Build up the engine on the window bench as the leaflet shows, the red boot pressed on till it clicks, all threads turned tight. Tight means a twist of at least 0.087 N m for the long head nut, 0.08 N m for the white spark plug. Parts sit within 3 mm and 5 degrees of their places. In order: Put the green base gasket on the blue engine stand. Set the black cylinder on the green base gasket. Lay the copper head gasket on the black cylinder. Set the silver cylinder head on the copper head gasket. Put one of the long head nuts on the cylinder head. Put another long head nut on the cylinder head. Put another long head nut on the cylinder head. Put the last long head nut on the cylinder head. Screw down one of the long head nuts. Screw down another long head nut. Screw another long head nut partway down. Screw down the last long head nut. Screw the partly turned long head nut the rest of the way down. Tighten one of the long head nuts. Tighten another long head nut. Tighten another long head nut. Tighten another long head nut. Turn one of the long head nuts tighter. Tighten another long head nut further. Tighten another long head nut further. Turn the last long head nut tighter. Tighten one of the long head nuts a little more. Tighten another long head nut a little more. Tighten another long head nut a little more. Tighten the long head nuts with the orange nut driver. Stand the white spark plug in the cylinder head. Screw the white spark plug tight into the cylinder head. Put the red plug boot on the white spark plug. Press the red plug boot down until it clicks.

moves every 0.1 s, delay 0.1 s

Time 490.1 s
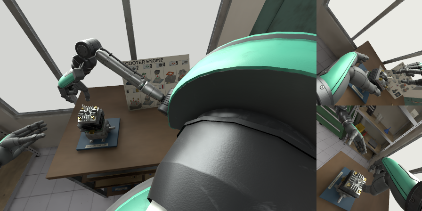C547 R419595344500600500402500482030t515515625i516579626m506543577r490540566l478539559e513585329 L387608318574512566565465433096t515512623i521394624m504394625r487393622l472396602e422591205 E446548

Rt500475498i506524498m498549544
Rt500482497i506517497m498555528
Rm503541510
Rt500497499m502520501
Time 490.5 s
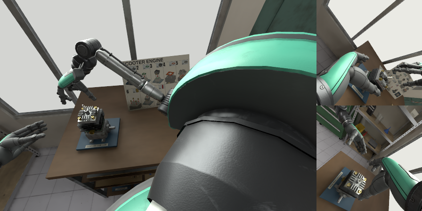C547 R419595344500600500402500482095t515490624i523605624m504594625r490540566l478539559e513585329 L387608318574512566565465433096t515512623i521394624m504394625r487393622l472396602e422591205 E446548

hold
Rt500506501i500497501m501497500
R500500500t500512501i500492501m500490500
R501501501t500516501i500489501m500488500
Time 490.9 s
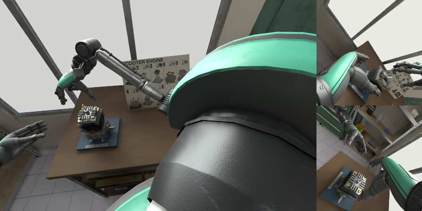C547 R419595344500600500402500482096t515491624i524605625m506603626r490540566l478539559e513585329 L387608318574512566565465433096t515512623i521394624m504394625r487393622l472396602e422591205 E446548

R501503501t500513500i500488500m500489500
R501504501t500512500i500489500m500488500
R501505500t500513500i500488500m500488500
R501506500t500516500i500488500m500488500
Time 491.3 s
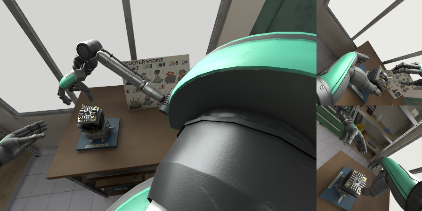C547 R420596345500600500402500482065t515508624i523589625m506588626r490540566l478539559e514586329 L387608318574512566565465433096t515512623i521394624m504394625r487393622l472396602e422591205 E446548

R500508500t500513500i500488500m500488500
R500508500t500510500i500488500m500488500
R500508500t500501500i500488500m500489500
R500509500t500502500i500495500m500494500
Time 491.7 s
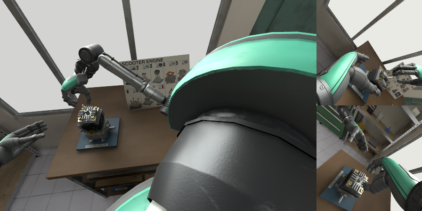C547 R420600345500600500402500482035t515523624i524574626m506573626r490540566l478539559e515587328 L387608318574512566565465433096t515512623i521394624m504394625r487393622l472396602e422591205 E446548

R500510500t500499500m500499500
R500510500t500507499i500498500m500497499r500500499
R500509500t500501500m500499500r501500500
R500509500t500504499i500497499m500497499
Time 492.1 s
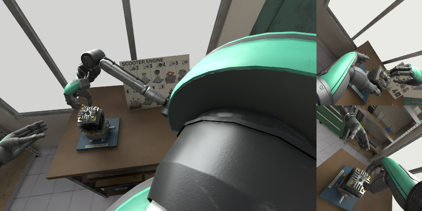C547 R420604345500600500402500482028t515526624i524570626m506568625r490540566l478539559e516588327 L387608318574512566565465433096t515512623i521394624m504394625r487393622l472396602e422591205 E446548

R500509500t501512497i499493498m500493498r500501498l501500498
R501508500t500500501i501500500m501500500r500500501l501500500
R501507500t500497501i500501501m500502501
R500507500l500500501
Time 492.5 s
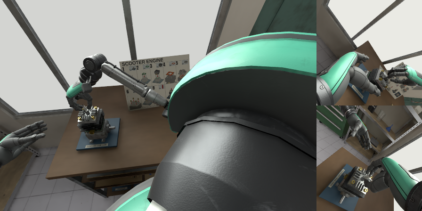C547 R420608345500600500402500482019t515531624i524565625m506565624r490540565l479539559e517589326 L387608318574512566565465433096t515512623i521394624m504394625r487393622l472396602e422591205 E446548

R500506500
R500504499
R500503499
R500502500
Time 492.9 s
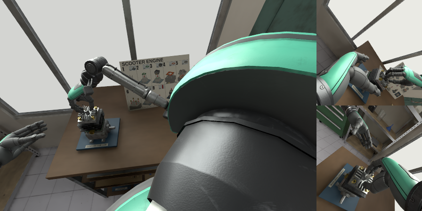C547 R420610345500600500402500482027t515526624i523567626m506568625r491540566l479539559e517589326 L387608318574512566565465433096t515512623i521394624m504394625r487393622l472396602e422591205 E446548

hold
hold
R500500499t500503500i500497500m500497500
R500500498t500505500i500494500m500495500
R499499498500500499500t500505500m500495500
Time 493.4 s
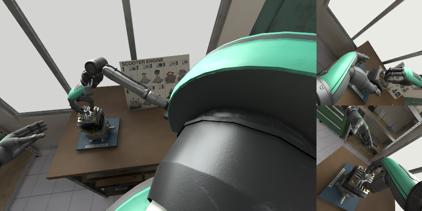C547 R420611345500600500402500482026t515526624i523567626m506567625r491540566l479539559e518590325 L387608318574512566565465433096t515512623i521394624m504394625r487393622l472396602e422591205 E446548

Rt500505500i500494500m500495500
R500500500t500504500i500494500m500495500
Rt500504500i500494500m500495500
Rt500499500i500494500m500494500
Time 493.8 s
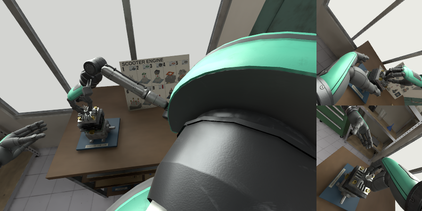C547 R420611344500600500402500482013t515532625i523560626m506561626r491540566l479539559e517589326 L387608318574512566565465433096t515512623i521394624m504394625r487393622l472396602e422591205 E446548

R501500500500502500500t500502499i500497499m500499499
R501500500500512500500t500508498i499495498m500497498r500500498l500500499
R501501501500522500500t501516495i498493496m500494496r500500497l500500497e504510488
R501501501500526500500t502518494i498491496m500492496
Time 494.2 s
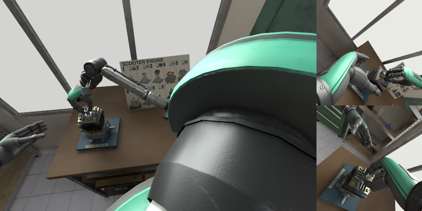C547 R420611344501600500401501490011t515532624i524558626m506559626r491540566l479539559e518590325 L387608318574512566565465433096t515512623i521394624m504394625r487393622l472396602e422591205 E446548

R501501500500527500500r500500497
R501501501500528500500r500500497l501501498
R501501501500527500500m499491496l501501498
R501501500500527500500r499500497l501501498
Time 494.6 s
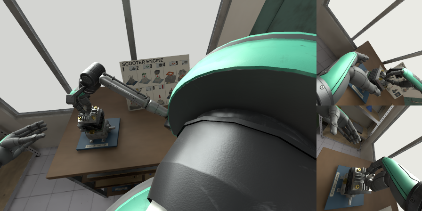C547 R420611344500600500405500530009t515535624i524557625m507559625r491540562l479539556e518595319 L387608318574512566565465433096t515512623i521394624m504394625r487393622l472396602e422591205 E446548

R501501500500527500500t502515495r499500497l500500498
R501501501500527500500
R501501501500527499500r500501497l500500498
R501501501500527499500
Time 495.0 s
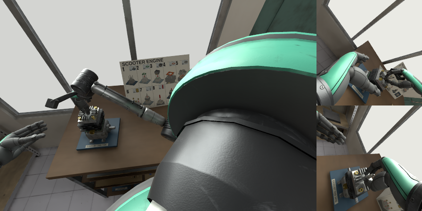C547 R420611344499600500424499565009t515535624i524557625m506559625r490540559l479540554e515597313 L387608318574512566565465433096t515512623i521394624m504394625r487393622l472396602e422591205 E446548

R501501500499528499500e485499495
R501501500499528500500r500501499l500501499e486495501
R501501500500527500500e485493504
R501501500500527499500e484491506
